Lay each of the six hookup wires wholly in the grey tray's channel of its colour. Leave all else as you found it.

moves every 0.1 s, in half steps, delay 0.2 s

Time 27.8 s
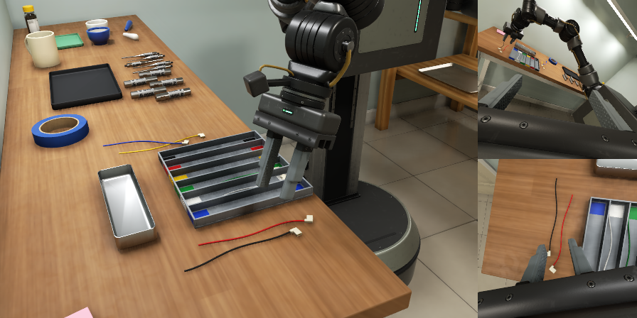C531 R509592381469591470431500572036e515520461 L642542476401507489487464592110e724579530

hold
R496520500501504497480
R492542497505508496500
R491558495507510495500
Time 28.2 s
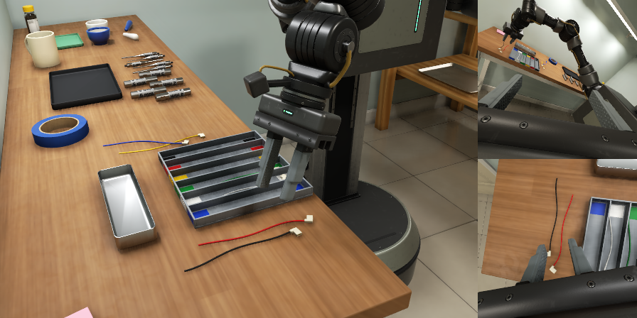C531 R509593381469591471431500572036e515520461 L642542476401507489487464592110e724579530

R495558493505508496500
R497548499
R498532501499502498500
R501522502
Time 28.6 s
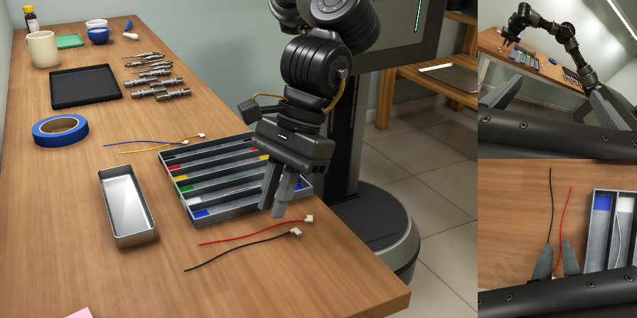C531 R508604380471592476435499576016e516527457 L642542475401507489487464592110e724579530

R500514500
R500508500
hold
hold
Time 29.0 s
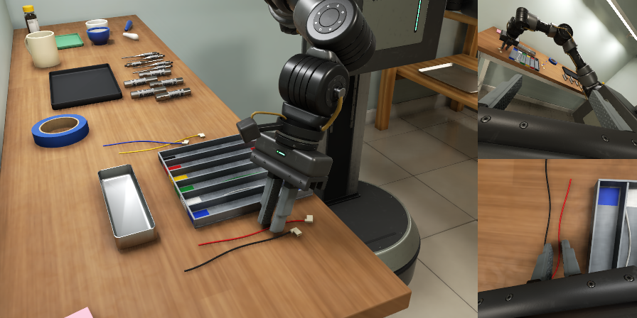C531 R508608380471593476435500576016e515529457 L642542476401507489487464592110e724579530

R500502500500500500490
hold
hold
hold
hold
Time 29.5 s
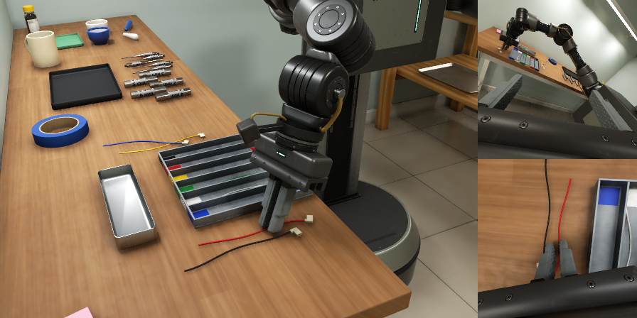C531 R508608380471592475435500576002e515529457 L642542476401507489487464592110e724579530

R500502500
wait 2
R500482500
R500458500
R501426502e510472509
R497412510500502500500e504476509
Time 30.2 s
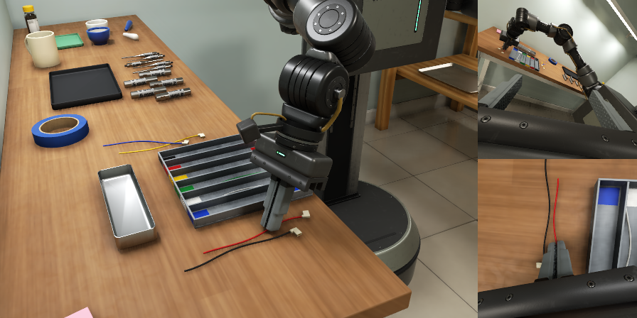C531 R508606380471593476435500576002e516527457 L642542476401507489487464592110e724579530

R488420535500506500500e479460524
R478442563502510499500e452446541
R469468586502514499500e431440554
R466490596501518497500e424452557
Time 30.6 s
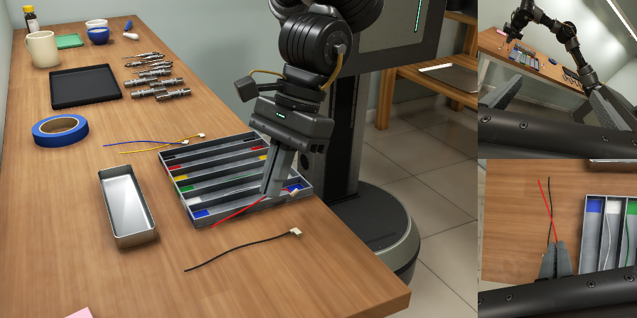C531 R507591385470593476437500578002e512519462 L642542476401507489488464592110e724579530

R466502602501518497500e427458560
R466504601502518499500e436462561
R466502602504518498500e443464562
R466502602504518498500e450464562
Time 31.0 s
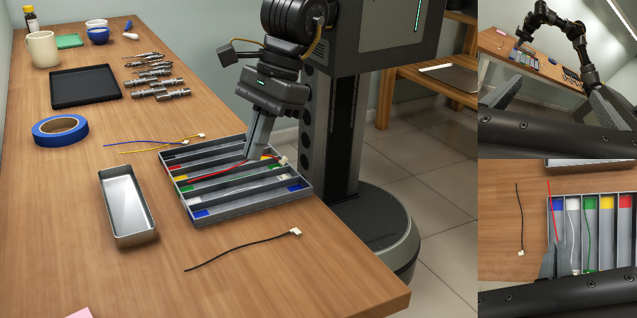C531 R500588404469593480446501584002e497510474 L642542476401507489488464592110e724579530

R466504601504516498500e452470563
R469504593502516499500e462470559
R477504575502514499500e470480549
R483500554502510499500e477488533
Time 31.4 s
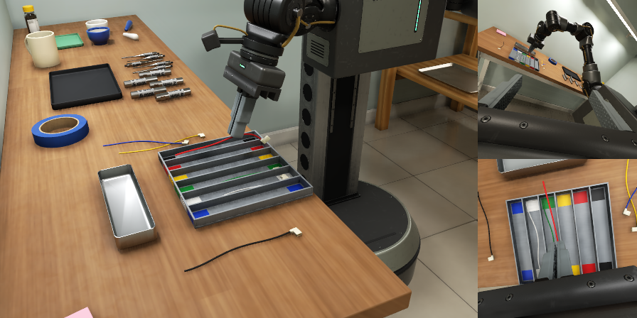C531 R493589423468593484456500590002e487504487 L642542476401507489488464592110e724579530

R490500528e485498517
R496500510502502499500e496498506
hold
hold
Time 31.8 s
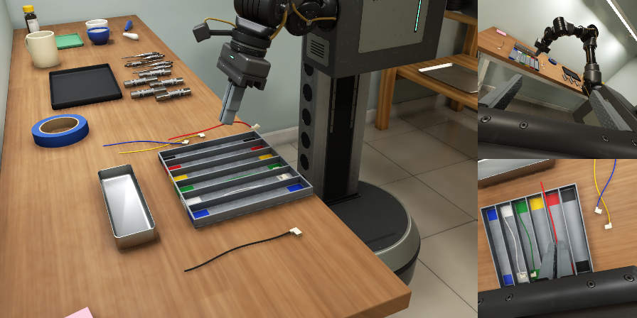C531 R490589433467594486461500592002e484502492 L642542476401507489488464592110e724579530

hold
R500500500
hold
hold
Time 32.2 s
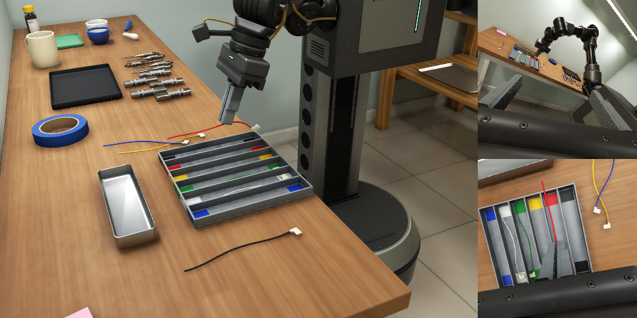C531 R490589433468594487462500592002e484502492 L642542476401507489487464592110e724579530

hold
hold
R499512503500502500500
R497526503500504500500
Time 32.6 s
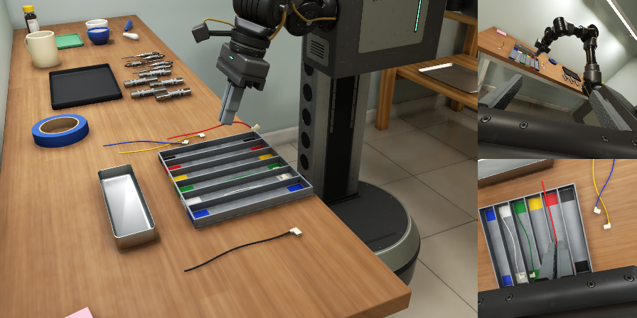C531 R490589433468594487462500592002e484502491 L642542476401507489487464592110e724579530

R497536503500504500500
R499536503
R501536502500502500500
R501534502
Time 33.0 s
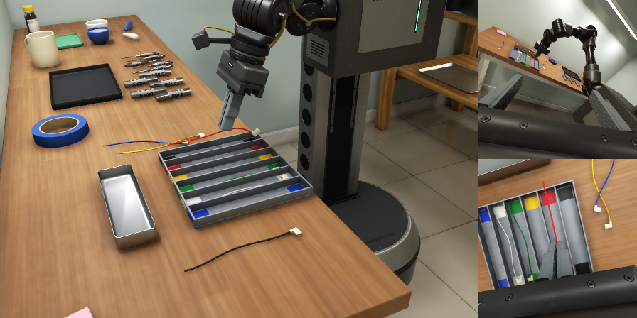C531 R490594433467594487464500593002e483505489 L642542476401507489487464592110e724579530

R500534500
R500532500
R501528497
R503524497
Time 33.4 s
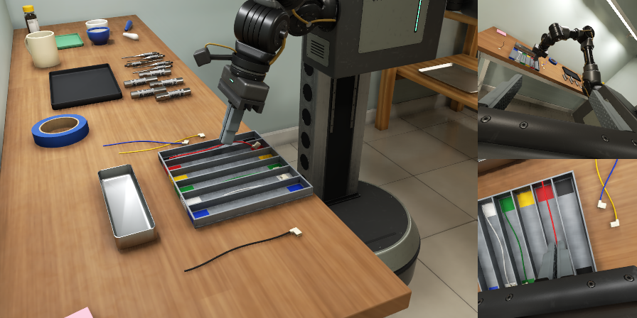C531 R490601433467594488464500593002e482508486 L642542476401507489487464592110e724579530

R502518495
R502512495500500500506
hold
R502502499
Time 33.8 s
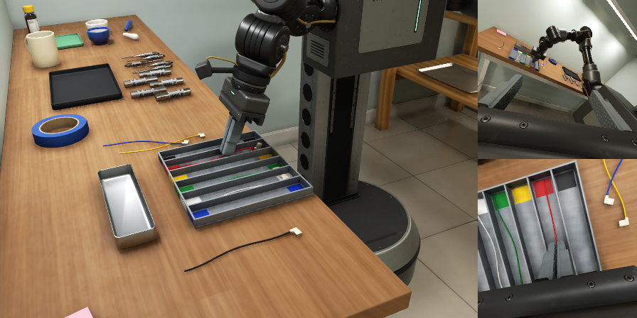C531 R490606433467594488464500593002e483510484 L642542476401507489487464592110e724579530

hold
R500500500
hold
hold
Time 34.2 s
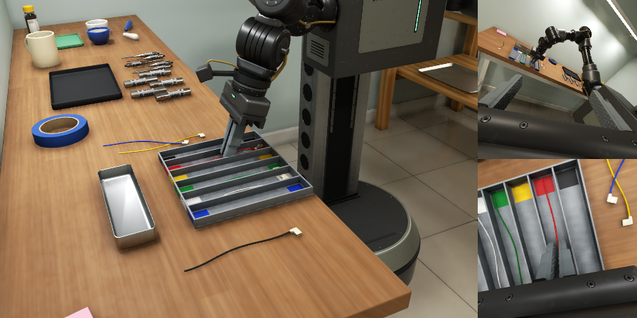C531 R490606432467594488464500593007e483510484 L642542476401507489487464592110e724579530

hold
hold
hold
hold
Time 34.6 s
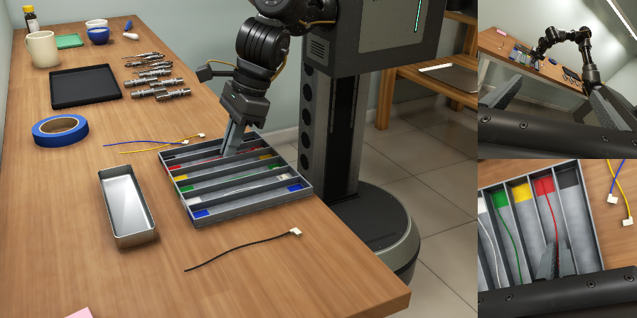C531 R490606432467594488464500593007e483510484 L642542476401507489487464592110e724579530

hold
hold
hold
hold
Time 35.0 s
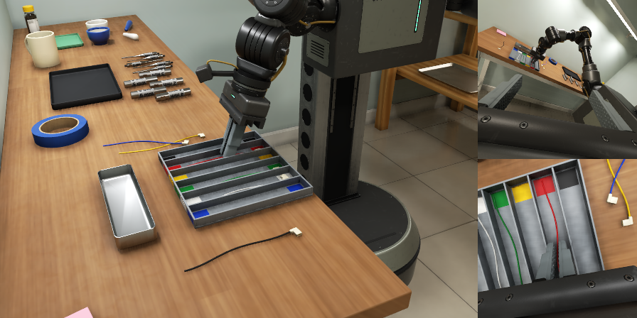C531 R490606432467594488464500593007e483510484 L642542476401507489487464592110e724579530

hold
R500470500
R498440501500502500493
R482420509500510500500
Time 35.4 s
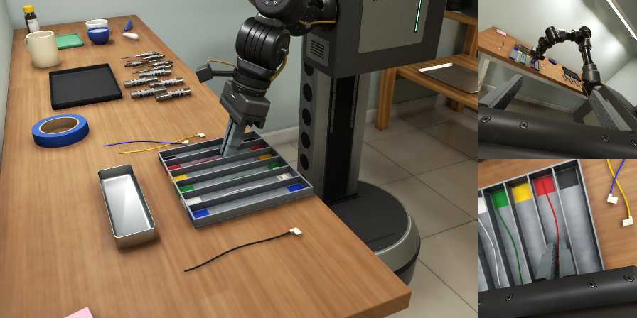C531 R490606432467594488464499593007e483510484 L642542476401507489487464592110e724579530

R463424522500518500500e499462544
R443452530500528500500e493470542
R430480535500536500500e483486533
R427502539500538500500e478500524
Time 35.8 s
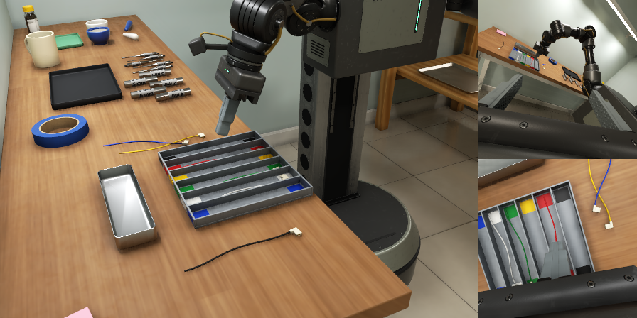C531 R486592435467594490472500596000e482503493 L642542476401507489488464592110e724579530

R427506539500540500500e484496524
R427506539500540500500e485498521
R427504539500538500536e480504519
R428506540500538500500e485500517
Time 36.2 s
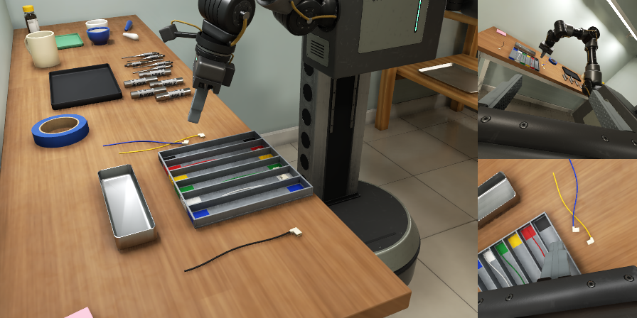C531 R471591442466594499499500600000e478502498 L642542476401507489487464592110e724579530

R429506538501536502500e491498515
R440504533501532502500
R456502525500524500500
R474500515500514500500
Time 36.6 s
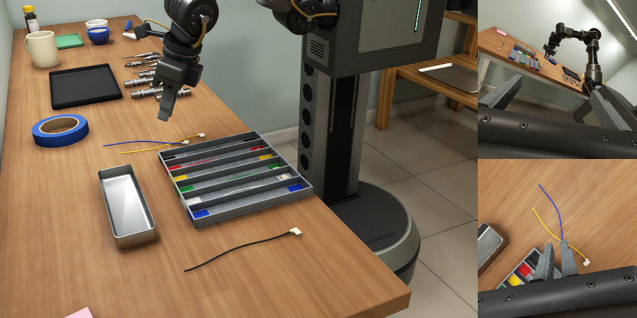C531 R457593450467594508525500597026e475503501 L642542476401507489487464592110e724579530

hold
hold
hold
hold
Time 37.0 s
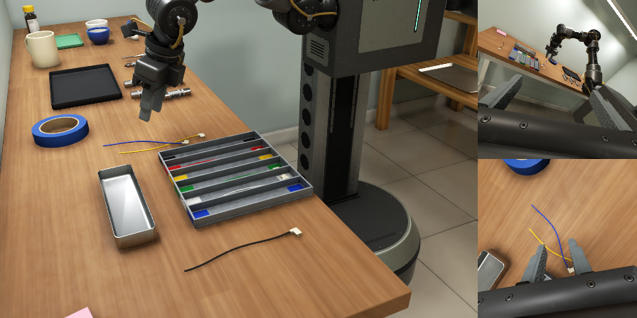C531 R452593453468594511533500594036e474503502 L642542476401507489487464592110e724579530

R499520498500498500480
R499542498
R499558498500498500500
R499558498500498500500
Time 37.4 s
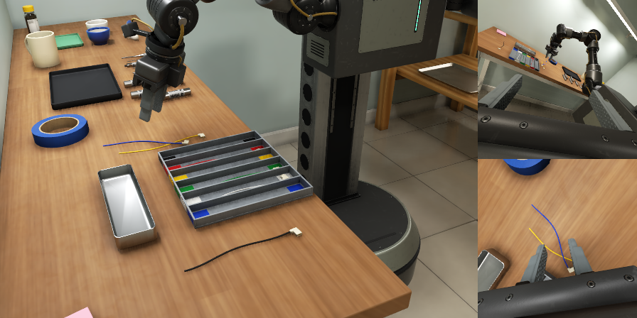C531 R452595453468594511532500595031e473505501 L642542476401507489487464592110e724579530

R502548499
R502534499
R500522500
R500514500
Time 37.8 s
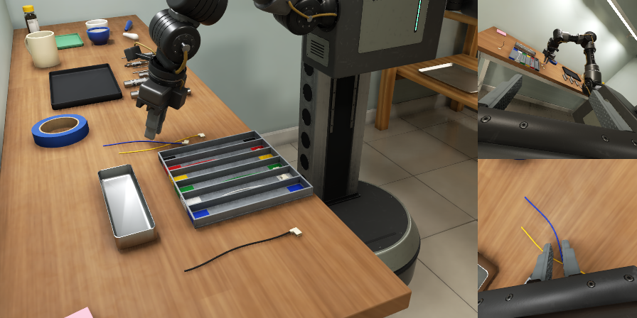C531 R452606452468594511531500595016e470511498 L642542476401507489487464592110e724579530

hold
R500502500
hold
R500502500500500500490
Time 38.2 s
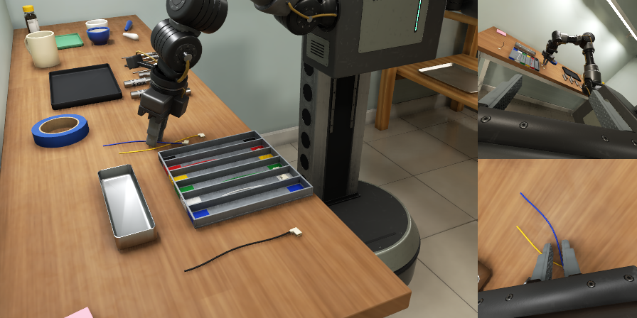C531 R452608452467594511531500595016e469512498 L642542476401507489487464592110e724579530

hold
hold
hold
hold
hold
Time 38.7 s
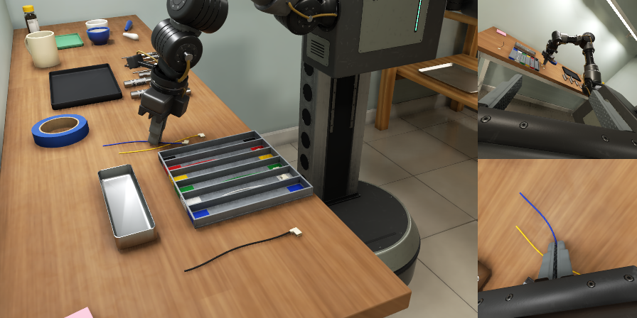C531 R452608452467594511531500595003e469512498 L642542476401507489487464592110e724579530

R499478498
R499452498
R503418497500498500500
R511404491500496500500
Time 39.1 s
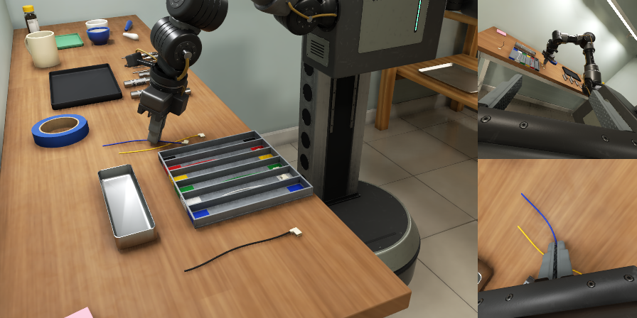C531 R452604452467594511531500595002e470509499 L642542475401507489487464592110e724579530

R536418466500486500500
R558448442500478500500
R574480422501472502500
R580494415501470502500
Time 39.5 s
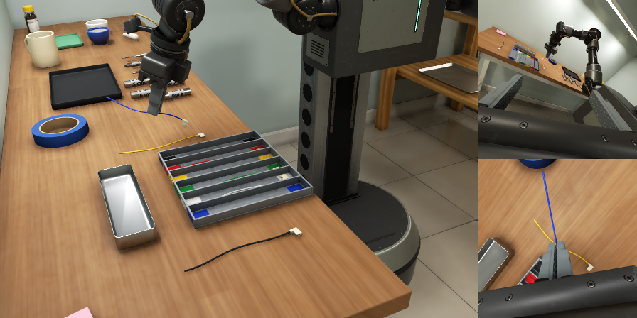C531 R458588446467594508523500597002e479501498 L642542476401507489487464592110e724579530

R582502415500468500500
R582502415500468500500e554510443
R581502417500468500500e553514446
R583502414500468500500e551522445
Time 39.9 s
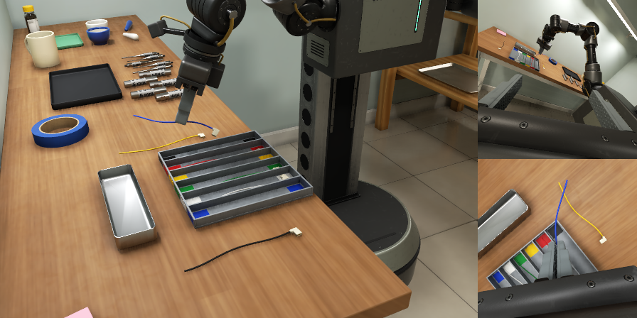C531 R474588429465594501501500600002e491501486 L642542476401507489487464592110e724579530

R583502414498468501500e554520447
R583500414498468501500e557524449
R579500420498470501500e560524452
R577500423500470500500e556532453
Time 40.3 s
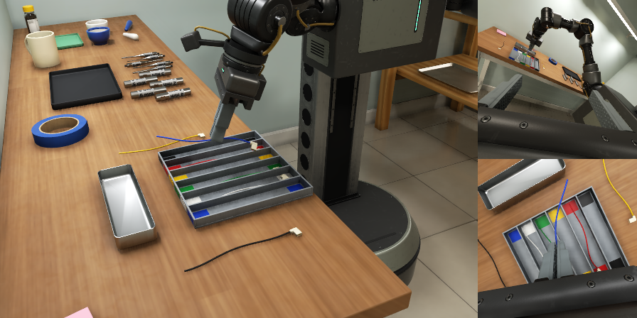C531 R491588412465593493479499598002e503505475 L642542476401507489487464592110e724579530

R562500436500476500500e542534461
R544502454499482498500e525532470
R522500476e508520484
R506500493498496501500
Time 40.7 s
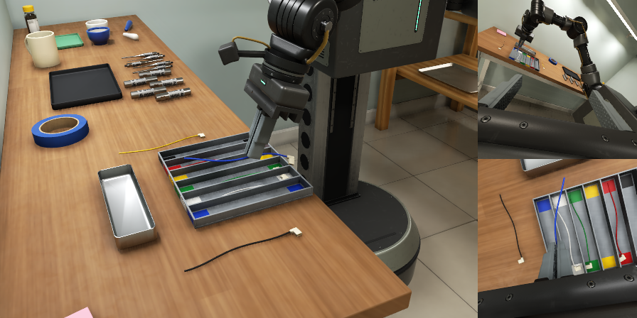C531 R504588398467593488463499593002e512512467 L642542476401507489487464592110e724579530

hold
hold
hold
hold
